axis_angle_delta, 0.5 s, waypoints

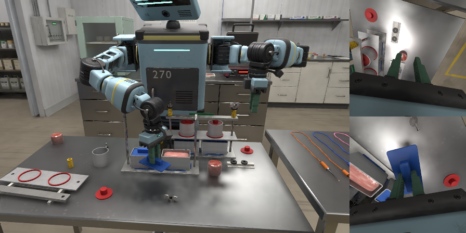R 465 -37 118, 1 0 -100, 86 -51 1, 17. L 371 339 306, 0 -1 -100, 100 0 0, 29. Base. Camera 1234 103 587, -93 -7 -35, -8 100 0

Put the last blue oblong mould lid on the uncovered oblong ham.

right position: -8.6 6.2 1.2; rotation: -0.01 0.02 1.00 22.8; gripper: 0.0
left position: 0.0 0.0 0.0
base: 0.0 0.0 0.0
